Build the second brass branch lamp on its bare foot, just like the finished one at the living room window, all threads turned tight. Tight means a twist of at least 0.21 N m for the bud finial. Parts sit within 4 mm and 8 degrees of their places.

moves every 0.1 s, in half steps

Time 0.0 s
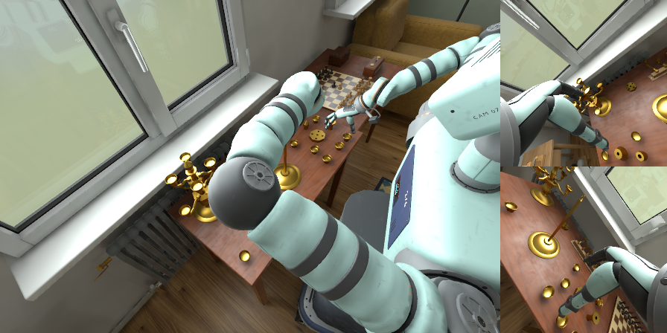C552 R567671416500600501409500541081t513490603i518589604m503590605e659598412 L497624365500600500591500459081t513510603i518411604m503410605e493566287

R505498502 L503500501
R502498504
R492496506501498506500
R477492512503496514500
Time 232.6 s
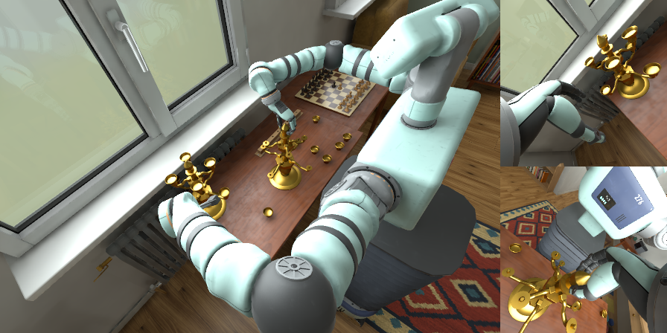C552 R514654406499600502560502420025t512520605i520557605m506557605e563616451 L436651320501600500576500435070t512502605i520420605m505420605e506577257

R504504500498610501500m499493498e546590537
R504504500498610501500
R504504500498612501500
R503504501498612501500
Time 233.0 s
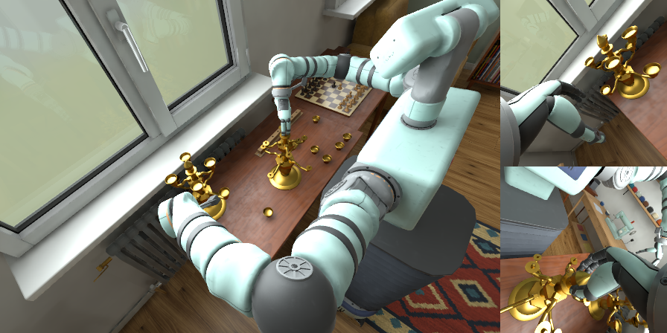C552 R514655406500600503482503402025t512520605i520557605m505557605e576633460 L436651320501600500576500435070t512502605i520420605m505420605e506578257

R503504501498612501500e538554508
R503502501498608501500
R503502501496586502500
R503502501496562502500
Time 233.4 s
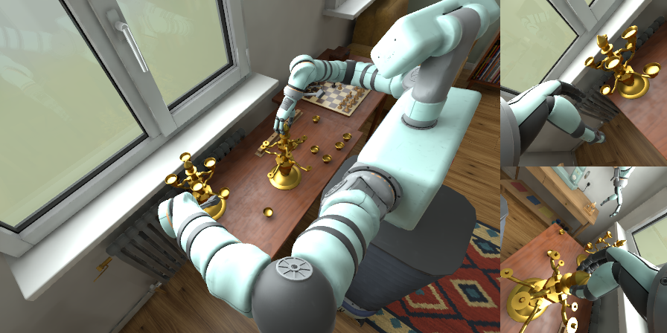C552 R514655406501600501422501437025t512520605i520557605m505557605e584641462 L436651320501600500576500435070t512502605i520420605m505420605e506578257

R503502501498534501500
R503502501500512500500
hold
hold
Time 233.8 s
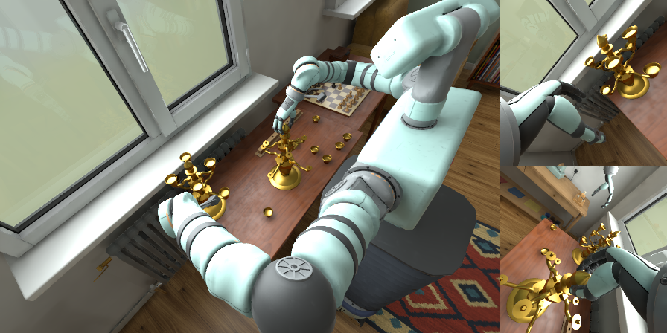C552 R514655406501600500416501445025t512520605i520557605m505557605e584641462 L436651320501600500576500435070t512502605i520420605m505420605e506578257

R505504502500478500500t501509498i500496499m500496499
R505504502500450500500t499500500i500499500m500499500
R504504500499424498500t499499500i500501500m500501500
R504504500499406498500t499498500i500501500m500502500
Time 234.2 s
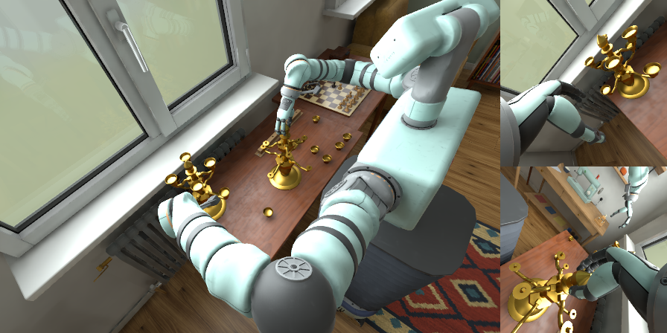C552 R514655406502600501447502415028t513518605i520558605m505559605e583640462 L436651320501600500576500435070t512502605i520420605m505420605e506578257

R504500503498396501500t500498500i500502500m500502500
R504498500496394502500t500497500i500503500m500503500e439450473
R504496498498396501500t500495500i500506500m500506500
R505498497498396501500
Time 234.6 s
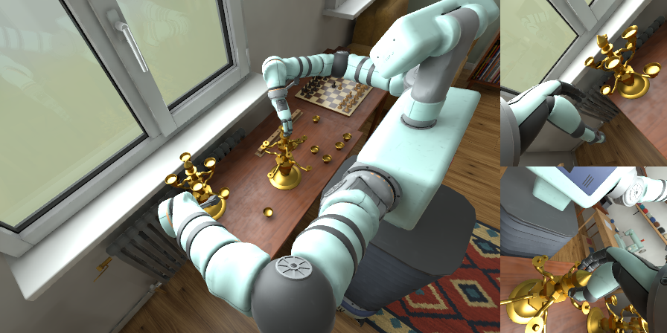C552 R514655406501600500524500403036t512514605i520563605m505563605e573629458 L436651320501600500576500435070t512502605i520420605m505420605e506577257

R506498499499394503500t500498500m501503500
R506498499501394502500
R506498499501394502500
R505498497501394502500
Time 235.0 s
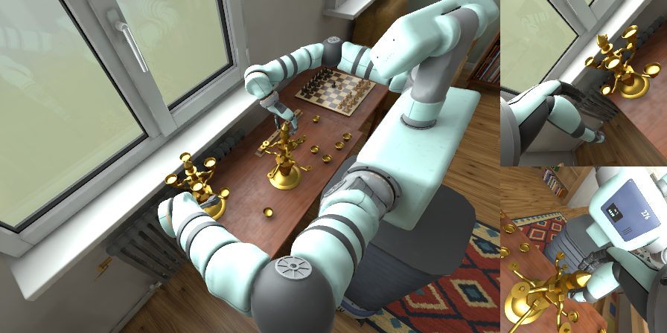C552 R514655406500600499587499450039t512513605i520565605m506565605e561611448 L436651320501600500576500435070t512502605i520420605m505420605e506577257

R506500499503394501500
R508500498503396501500
R506498499503394501500
R507500501503394501500
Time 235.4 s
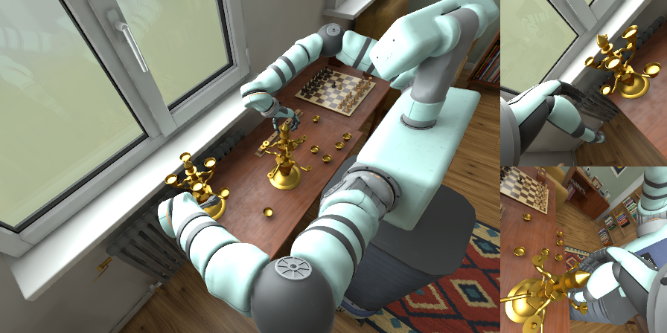C552 R514654406500600500596500527039t512513605i520565605m506565605e554594434 L436651320501600500576500435070t512502605i520420605m505420605e506577257

R507500501501394502500e491458453
R505500502500394500500
R505500502502394499500
R506500499501394502500
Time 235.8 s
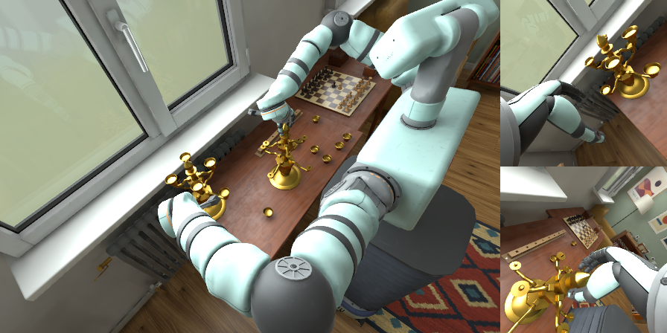C552 R514654406500600500547500588039t512513605i520565605m506565605e556583428 L436651320501600500576500435070t512502605i520420605m505420605e506577257

R506498499501396502500e518478513
R504498500500402500500
R504500500500420500500
R504500500500444500500
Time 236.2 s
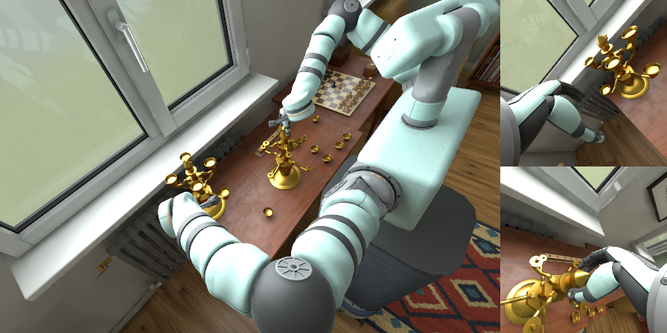C552 R514654406500600501482499598039t512513605i520565605m506565605e562577433 L436651320501600500576500435070t512502605i520420605m505420605e506577257

R504500498498472501500
R504500498498492501500
hold
hold
R504500500500502500500t501504500i499497500m500497500
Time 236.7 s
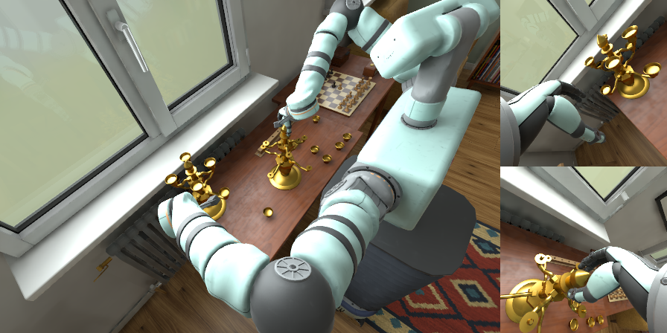C552 R514654406500600500474500597039t512513605i520565605m506565605e563576435 L436651320501600500576500435070t512502605i520420605m505420605e506577257

Rt501506500i499495500m500495500
Rt500506500i500495500m500495500
R503500501500502500500t500505500i500495500m500495500
Rt500502500i500499500m500499500
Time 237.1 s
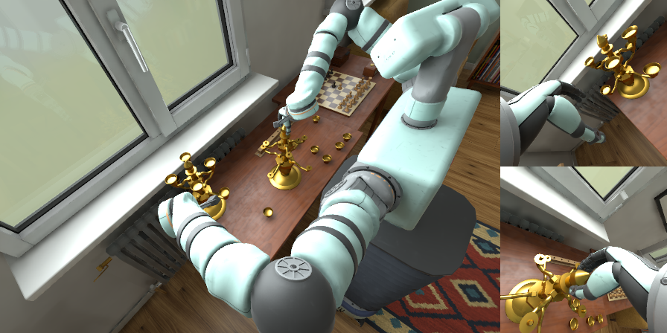C552 R514654406500600500475500597028t513519605i520560605m506559605e563576435 L436651320501600500576500435070t512502605i520420605m505420605e506577257

R504500500500502500500t501508498i500497499m500497499
R504500500500502500500t501514497i499495499m500495498
R504500500500508500500t501516495i499493498m499493497
R504500500500530500500t501515496
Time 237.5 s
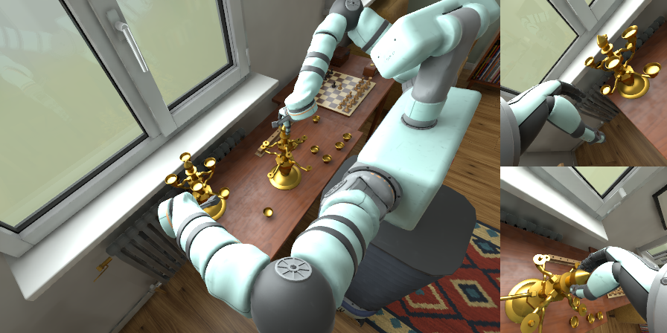C552 R514654406500600500481500598025t512521604i520559605m505558604e563577434 L436651320501600500576500435070t512502605i520420605m505420605e506577257

R504500500500556500500t502516496i499492498m500493498
R504500503500582500500e464536474
R504500503500602500500
R504500500501612502500
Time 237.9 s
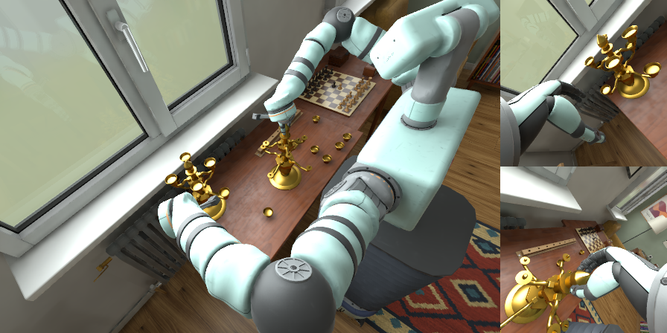C552 R514654406500600500546500589025t512520604i520558605m506558605e557581429 L436651320501600500576500435070t512502605i520420605m505420605e506577257

R506502499501614502500
R507502501500614500500
R507502501500614500500
R507502501500614500500e491572531
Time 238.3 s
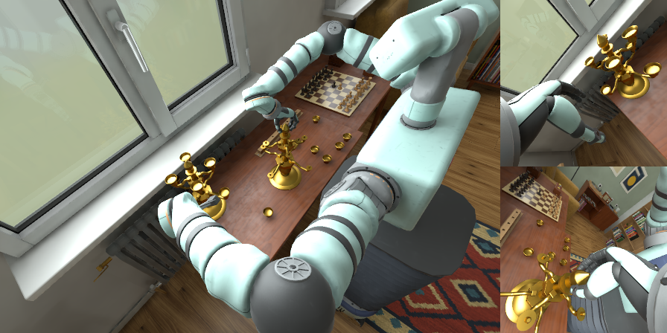C552 R514654406500600501597500522025t512521604i520558605m506558605e554591432 L436651320501600500576500435070t512502605i520420605m505420605e506577257

R507502501498614501500
R509502500498614501500
R509502500500614500500
R506502499500614500500
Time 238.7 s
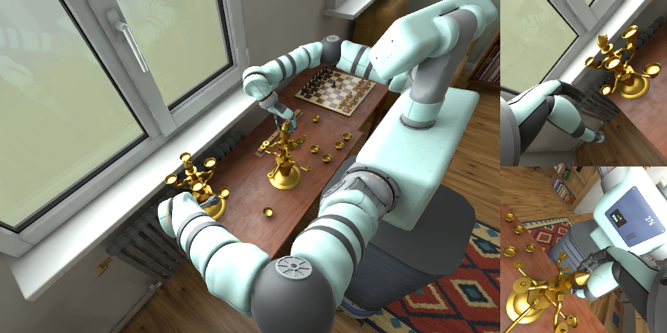C552 R514654406500600501580500440025t511521604i520558605m506558605e559609447 L436651320501600500576500435070t512502605i520420605m505420605e506577257

R506502499498614501500
R507502501498614501500e549594542
R507502501498614501500
R506502499498614501500t505516496m499493498
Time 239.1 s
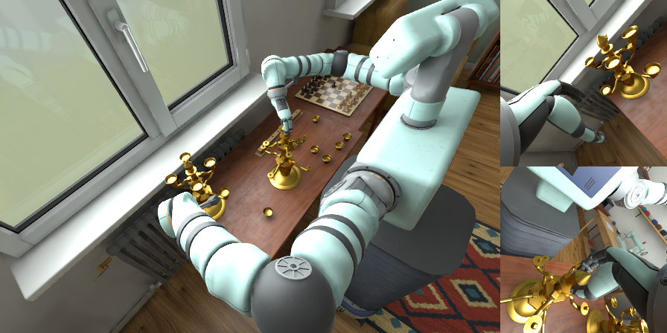C552 R514654406501600501506501400025t511521604i520558605m506558605e572628458 L436651320501600500576500435070t512502605i520420605m505420605e506577257

R504502500499614503500
R504500500499614503500e541558510
R504500500499612503500
R504500500499590503500
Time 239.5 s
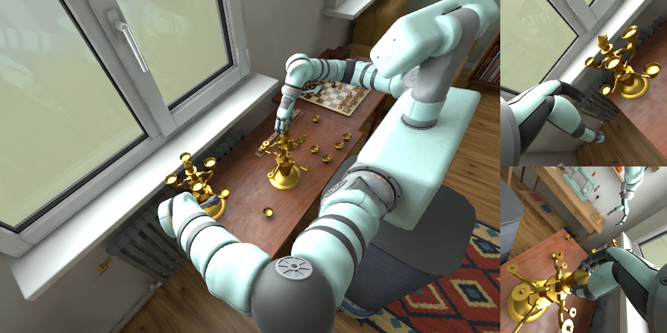C552 R514654406501600500430500429025t513521605i520559605m505558605e584640462 L436651320501600500576500435070t512502605i520420605m505420605e506577257

R506500499499564503500
R504500498501534502500
R504500498501510502500
hold
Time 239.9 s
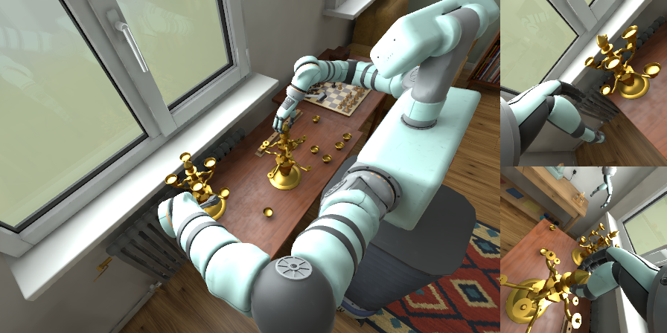C552 R514654406500600499416500446025t513521605i520559605m505558605e585641463 L436651320501600500576500435070t512502605i520420605m505420605e506577257

hold
R504500498500476500500t501512497i499493499m500495499
R504500498500450500500t500504499i500498499m500498499
R505500497500426500500t500499500i500501500m500501500
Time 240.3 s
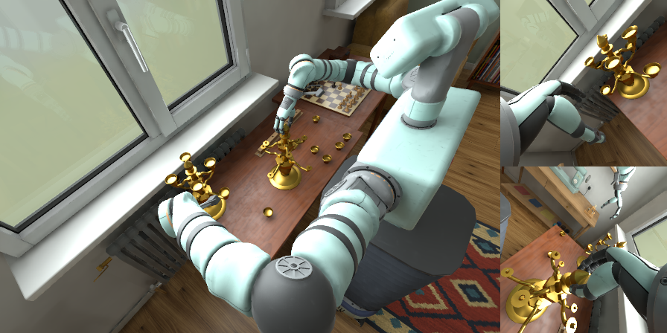C552 R514654406500600500433500426026t513520605i520559605m505558605e585641463 L436651320501600500576500435070t512502605i520420605m505420605e506577257

R506500499500406500500t500499500m500502500
R504500500500396500500t500499500i500502500m500502500
R502500499501394502500t500498500i500503500m500502500e435450470
R504500498499394503500t500493500i500506500m500505500
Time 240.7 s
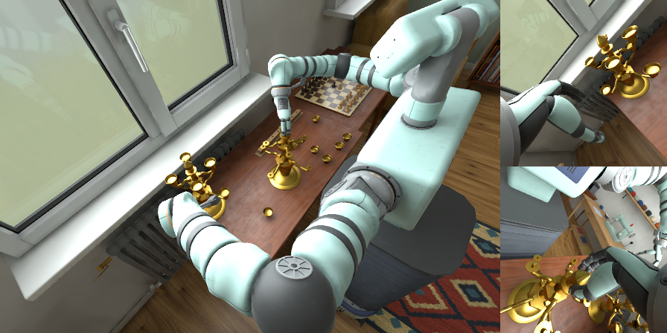C552 R514655406500600500504500400031t514518605i520562605m505561605e576632460 L436651320501600500576500435070t512502605i520420605m505420605e506577257

R504500498498394501500t499494500i500504500
R504498500500396500500i500502500m501503500
R506498499501396502500t499499500
R507498496501394502500
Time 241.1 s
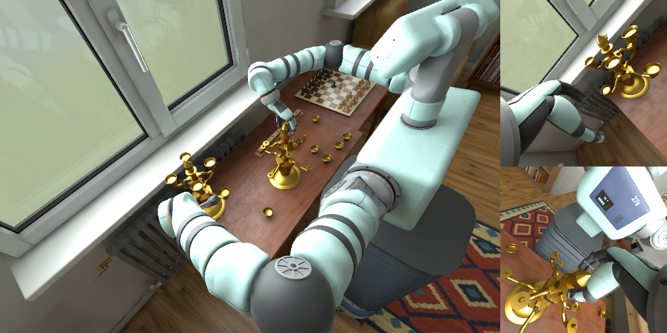C552 R514655406500600499575499433040t513513605i520565605m505565605e564616452 L436651320501600500576500435070t512502605i520420605m505420605e506577257

R507500496503394501500
R508500498503394501500
R507500501503394501500
R507500501503394501500
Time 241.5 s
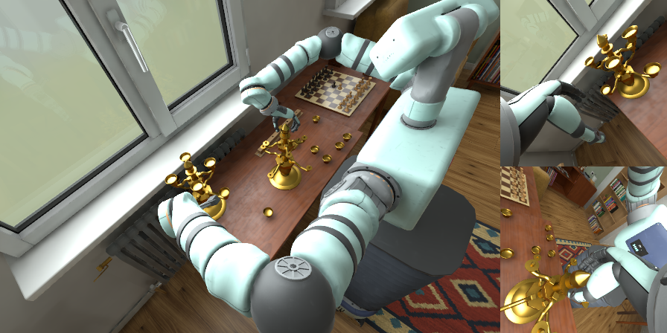C552 R514655406501600499600499507039t513513605i520565605m506565605e555598437 L436651320501600500576500435070t512502605i520420605m505420605e506577257

R507500501501394502500
R507500501501394502500e490458451
R507500501501394502500
R504500500503394501500
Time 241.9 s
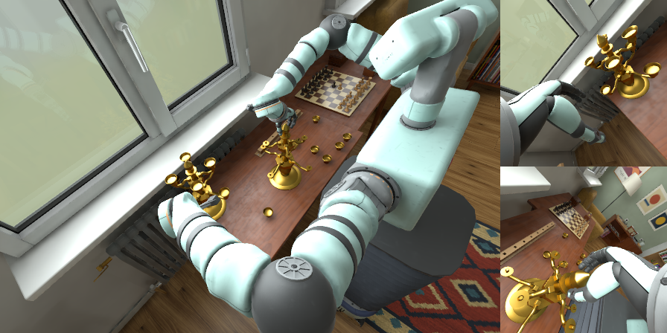C552 R514655406500600500564500577039t512513605i520565605m506565605e555586429 L436651320501600500576500435070t512502605i520420605m505420605e506578257

R504498500501394502500
R504500500500396500500e515482512
R504500500500400500500
R504500500500420500500
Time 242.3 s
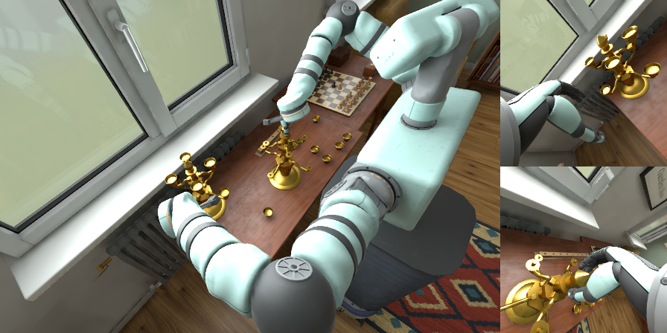C552 R514654406500600500493500600039t512513605i520565605m506565605e560578432 L436651320501600500576500435070t512502605i520420605m505420605e506577257

R506500499500444500500
R504500500500472500500
R502500499498492501500
hold
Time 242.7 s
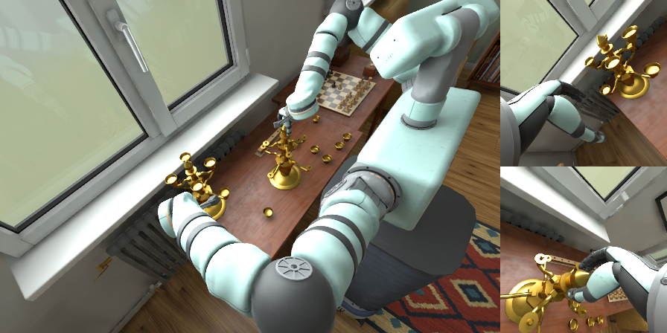C552 R514654406500600500474500597039t512513605i520565605m506565605e563577435 L436651320501600500576500435070t512502605i520420605m505420605e506578257

R504500500
Rt500504500i500498500m500497500
Rt500506500i500495500m500495500
hold
R504500500500502500500t500505500i500496500m500495500
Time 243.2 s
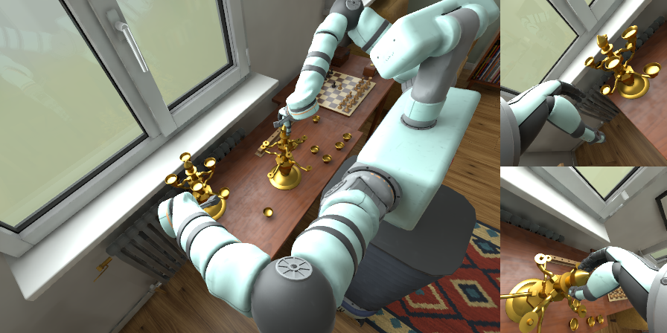C552 R514654406500600500474500597031t513518605i520561605m505561605e563577435 L436651320501600500576500435070t512502605i520420605m505420605e506577257

Rt500504500i500496500m500496500
Rt500501499i500501500m499500500
R504500500500502500500t501507498i500498500m500498499
R504500500500504500500t501513497i500495499m500495498
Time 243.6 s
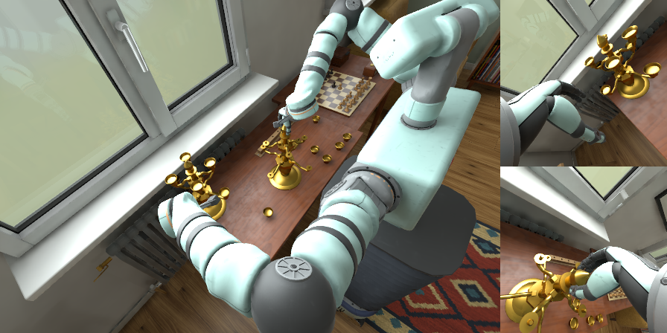C552 R514654406500600500476500597028t513519604i520560605m505559605e563577435 L436651320501600500576500435070t512502605i520420605m505420605e506577257

R503500501500508500500t501516496i499493499m500493498
R503500501500528500500
R503500501500554500500t502517496i499493499m500493498
R503500501500584500500
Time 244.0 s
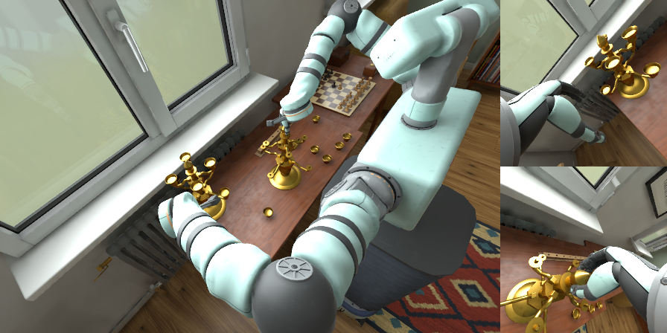C552 R514654406500600500498500600025t512521604i520558605m505558605e561578432 L436651320501600500576500435070t512502605i520420605m505420605e506577257

R504500500501604502500e459542469
R504502500501612502500i499494498
R505502502500614500500t504515496
R507502501500614500500t504514496i499495498m499494498
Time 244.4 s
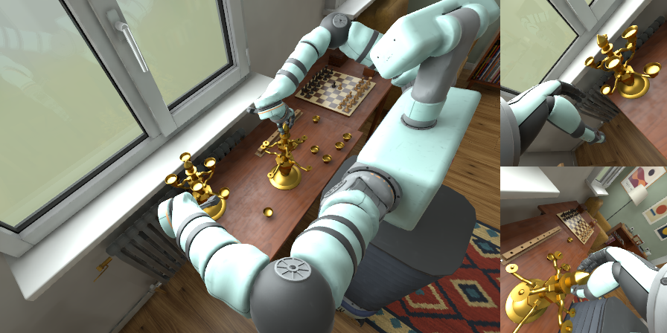C552 R514654406500600500572500570025t511521604i520558605m506558605e555585429 L436651320501600500576500435070t512502605i520420605m505420605e506577257

R507502501500614500500
R507502501498614501500t503515496i499494499m500493498e492572533
R509502500498614501500t503516496i499493499
R509502500499614498500
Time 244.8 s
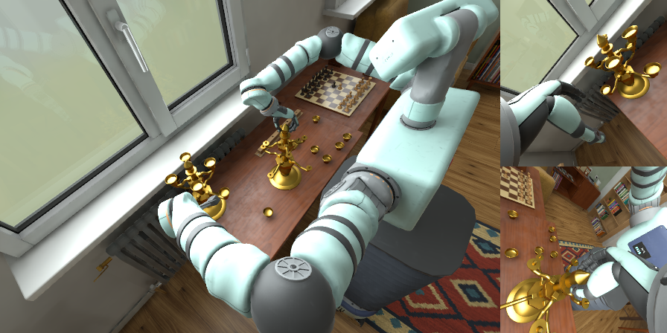C552 R514654406500600500600500491025t512521604i520559605m505558605e555599439 L436651320501600500576500435070t512502605i520420605m505420605e506577257

R507502501499616498500
R507502501500616500500
R507502501498616501500e545598553
R507502501498614501500
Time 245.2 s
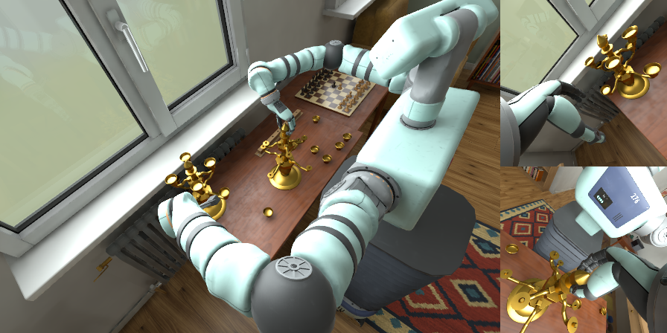C552 R513654406500600501557500418025t512521604i520559605m506558605e565619453 L436651320501600500576500435070t512502605i520420605m505420605e506577257

R507502501498614501500t503515496
R506502499498616501500t503514496
R506502499498616501500i500494499m499494498e550570519
R506502499498614501500
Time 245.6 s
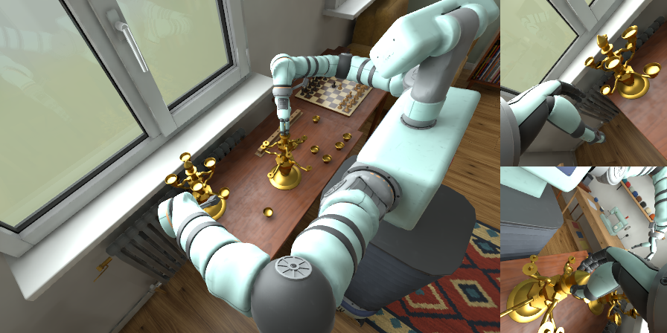C552 R514655406501600501474501403025t512521604i520558605m505558605e579635461 L436651320501600500576500435070t512502605i520420605m505420605e506577257

R506502499498610501500t504515496
R506500499499592503500
R504500500499566503500t504516496i499493498m500493498
R504500498499536503500
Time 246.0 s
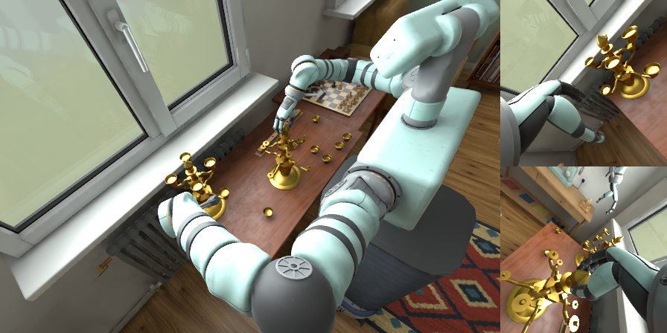C552 R514655406500600500419500442025t512521604i520559605m505558605e586640463 L436651320501600500576500435070t512502605i520420605m505420605e506577257

Rt504516496
hold
hold
R504500498500476500500t502508498i499496499m500496499
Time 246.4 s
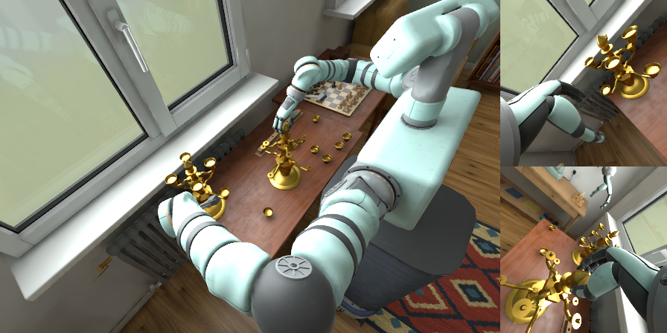C552 R514655406500600500416499446025t512521604i520558605m505558605e586640463 L436651320501600500576500435070t512502605i520420605m505420605e506577257

R504500500500450500500t499500500i500500501m500500501
R506500499500424500500t499499500i500501500m500501500e473492487
R505502497500406500500t499499500i500501500m500502500
R504500498500398500500t500498500i500502499m500502499
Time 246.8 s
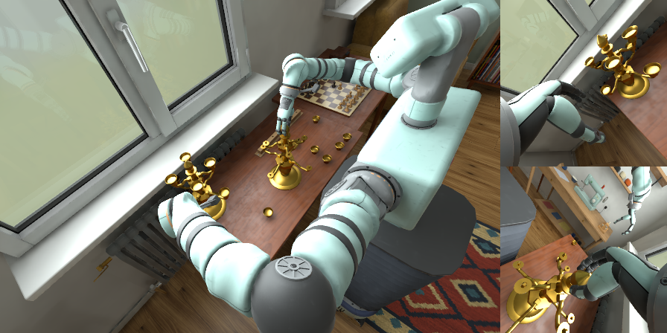C552 R514655406501600500456500410028t512519605i520560605m505560605e582638462 L436651320501600500576500435070t512502605i520420605m505420605e506577257

R503500501501396502500t500498500i500503500m500503500
R502498499501394502500t500494500i500504500m500505500
R504498498500394500500t500495500
R505498497500394500500i500502500m501502500
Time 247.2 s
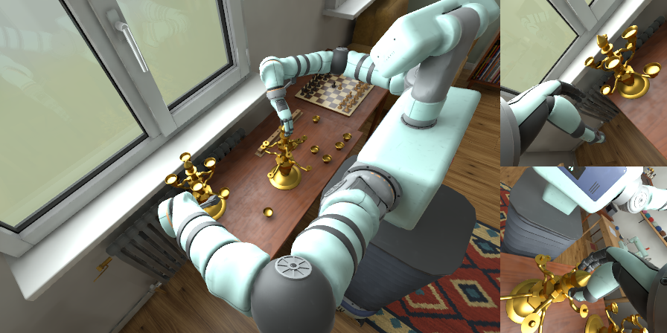C552 R514655406501600500533500406037t512514605i520564605m505565605e570624457 L436651320501600500576500435070t512502605i520420605m505420605e506577257

R506500499501394502500
R506500499501394502500
R508500498501394502500
R508500498503394501500
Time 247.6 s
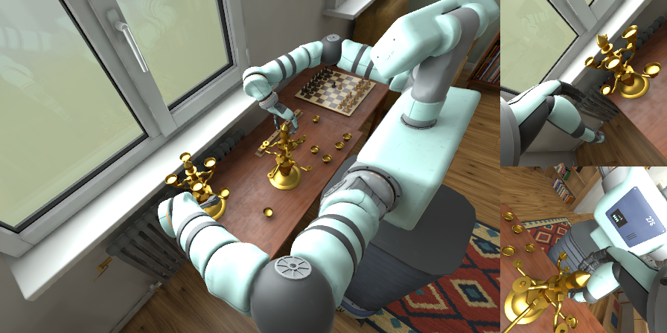C552 R514655406500600499591499458039t512513604i520565605m506565605e558606445 L436651320501600500576500435070t512502605i520420605m505420605e506577257

R506500499503394501500
R506500499503394501500
R507500501503394501500e480452436
R507500501501394502500
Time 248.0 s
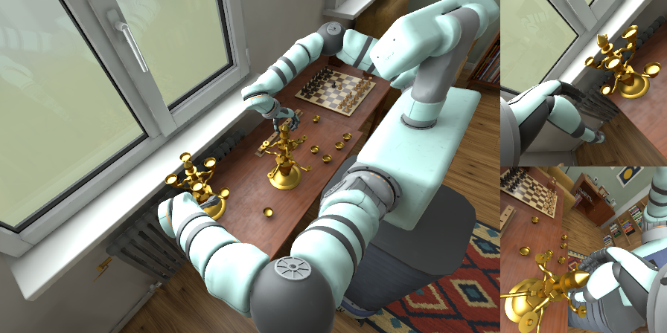C552 R514655406500600500593500536039t512513604i520565605m506565605e554591432 L436651320501600500576500435070t512502605i520420605m505420605e506577257

R505500502501394502500
R505500502503394501500
R504500500500394500500
R504500500500396500500e517480511
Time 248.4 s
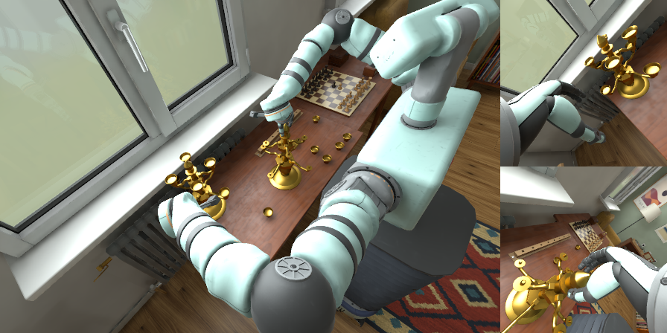C552 R514655406500600500538500592039t512513604i520565605m506565605e557581429 L436651320501600500576500435070t512502605i520420605m505420605e506577257

R506500499500400500500
R506500499500420500500
R504500500500444500500
R504500498498472501500
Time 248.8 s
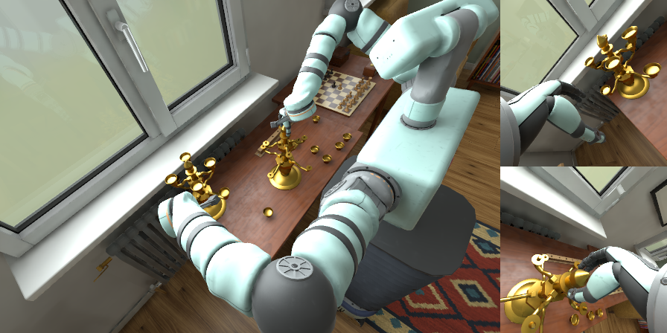C552 R514655406500600501478499597039t512513604i520565605m506565605e563577434 L436651320501600500576500435070t512502605i520420605m505420605e506578257

R504500498498492501500
R503500501
hold
hold
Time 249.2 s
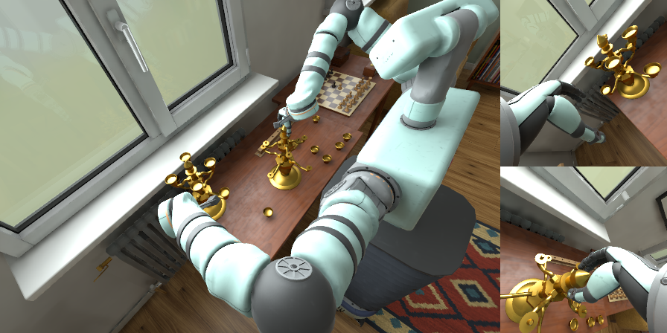C552 R514655406500600500474500597039t512513604i520565605m506565605e563577435 L436651320501600500576500435070t512502605i520420605m505420605e506578257

hold
Rt500506500i500495500m500495500
hold
R504500500500502500500t500506500i500495500m500495500
Rt500505500i500495500m500495500
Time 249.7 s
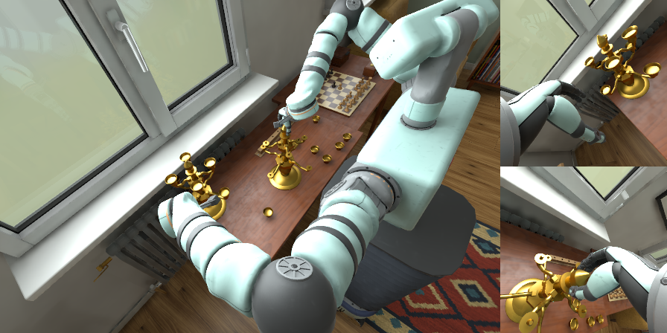C552 R514655406500600500475500597029t512518605i520560605m506560605e563577435 L436651320501600500576500435070t512502605i520420605m505420605e506578257

Rt501504499i500498499m500498499
R504500500500502500500t501510498i499496499m500496499
R504500500500504500500t502516495i499493498m499494497
R504500500500508500500t502515496
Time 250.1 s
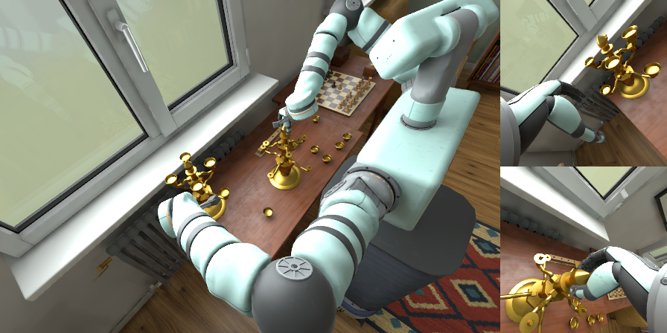C552 R514655406500600500476500597026t512520604i520559605m505558605e563577434 L436651320501600500576500435070t512502605i520420605m505420605e506578257

R504500500501528502500t501513497m500494498
R503500501500554500500t501511498m500496499
R503500501500584500500i499494499
R503500501500604500500t502512497e460542471
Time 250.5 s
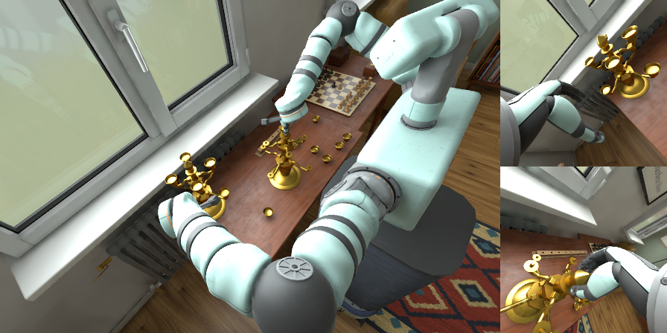C552 R514655406500600500516500599025t511520604i520558605m505557604e559579430 L436651320501600500576500435070t512502605i520420605m505420605e506578257

R504500500500612500500t503514497i499494499m500495499
R504500500500614500500t504516496
R506502499500614500500i499493498m500494498
R507502501500614500500m500493498e481562516
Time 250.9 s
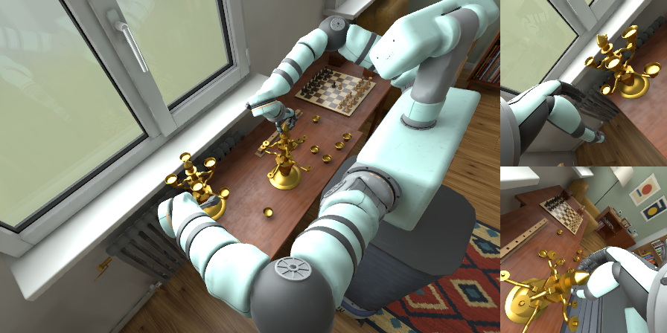C552 R514655406500600500585500552025t511521604i520558605m505558605e554588430 L436651320501600500576500435070t512502605i520420605m505420605e506577257

R507502501500614500500i498492498
R507502501500614500500
R507502501500614500500e515586555
R507502501500616500500
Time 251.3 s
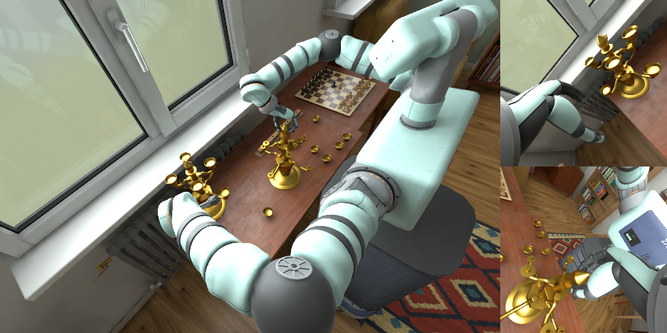C552 R514655406500600500595500469025t512521604i520558605m505557605e557603442 L436651320501600500576500435070t512502605i520420605m505420605e506577257

R507502501498616501500
R507502501498614501500
R507502501500614500500
R507502501498616501500e555586537
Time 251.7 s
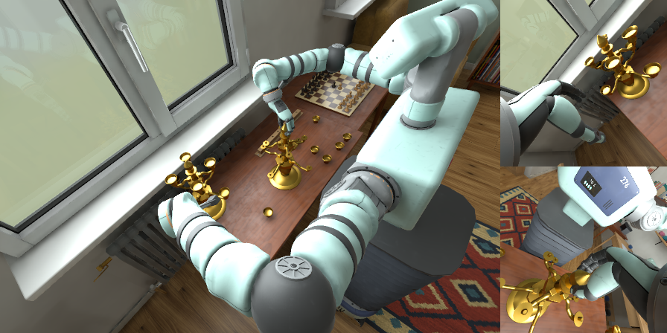C552 R514655406501600501538501408025t511521604i520558605m505557605e569623456 L436651320501600500576500435070t512502605i520420605m505420605e506577257

R507500501498616501500
R507500501498614501500
R506502499499614503500e543556514
R506500499499612503500
